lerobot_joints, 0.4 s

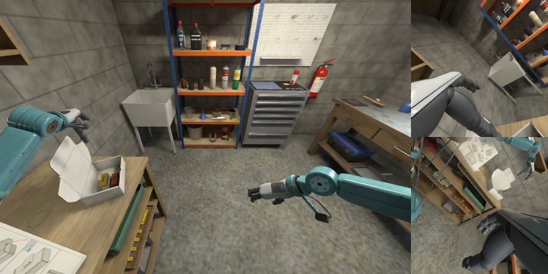R joints 79 51 -103 104 95 -35 -51, 429 -151 152, 21 0 -98, -1 100 0, 67, tips 16 6 124, 21 87 125, 4 88 125. L joints 10 59 18 102 27 -68 34, 485 609 351, 35 24 -91, -74 -52 -42, 96, tips 15 12 123, 21 -102 125, 4 -106 126. Torso joints 453. Base. Head 11 37. Camera 114 17 674, 78 16 -61, 20 -98 0
{"right_j1.pos": 78.9, "right_j2.pos": 50.8, "right_j3.pos": -102.6, "right_j4.pos": 104.2, "right_j5.pos": 95.3, "right_j6.pos": -34.8, "right_j7.pos": -50.8, "right_grip.pos": 69, "right_thumb_x.pos": 15.5, "right_thumb_y.pos": 5.8, "right_thumb_z.pos": 124.2, "right_index_x.pos": 21.2, "right_index_y.pos": 87.2, "right_index_z.pos": 125.3, "right_middle_x.pos": 4.0, "right_middle_y.pos": 87.5, "right_middle_z.pos": 125.2, "left_j1.pos": 10.1, "left_j2.pos": 58.5, "left_j3.pos": 18.2, "left_j4.pos": 102.4, "left_j5.pos": 26.5, "left_j6.pos": -67.6, "left_j7.pos": 34.1, "left_grip.pos": 100, "left_thumb_x.pos": 15.4, "left_thumb_y.pos": 11.9, "left_thumb_z.pos": 123.1, "left_index_x.pos": 21.4, "left_index_y.pos": -101.9, "left_index_z.pos": 125.5, "left_middle_x.pos": 4.2, "left_middle_y.pos": -106.4, "left_middle_z.pos": 125.6, "t1.pos": 452.8, "forward.pos": 0.0, "left.pos": 0.0, "turn_left.pos": 0.0, "pan.pos": 11.5, "tilt.pos": 37.3}

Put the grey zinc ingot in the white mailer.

{"right_j1.pos": 79.0, "right_j2.pos": 50.8, "right_j3.pos": -102.7, "right_j4.pos": 104.4, "right_j5.pos": 94.9, "right_j6.pos": -34.8, "right_j7.pos": -50.2, "right_grip.pos": 69, "right_thumb_x.pos": 15.6, "right_thumb_y.pos": 5.4, "right_thumb_z.pos": 124.2, "right_index_x.pos": 21.2, "right_index_y.pos": 87.4, "right_index_z.pos": 125.3, "right_middle_x.pos": 4.0, "right_middle_y.pos": 87.3, "right_middle_z.pos": 125.1, "left_j1.pos": 9.9, "left_j2.pos": 58.5, "left_j3.pos": 18.6, "left_j4.pos": 102.2, "left_j5.pos": 26.8, "left_j6.pos": -67.3, "left_j7.pos": 33.8, "left_grip.pos": 100, "left_thumb_x.pos": 15.5, "left_thumb_y.pos": 11.9, "left_thumb_z.pos": 123.1, "left_index_x.pos": 21.5, "left_index_y.pos": -105.5, "left_index_z.pos": 124.5, "left_middle_x.pos": 4.3, "left_middle_y.pos": -106.6, "left_middle_z.pos": 125.6, "t1.pos": 452.8, "forward.pos": -16.7, "left.pos": 13.5, "turn_left.pos": 3.4, "pan.pos": 11.4, "tilt.pos": 37.4}
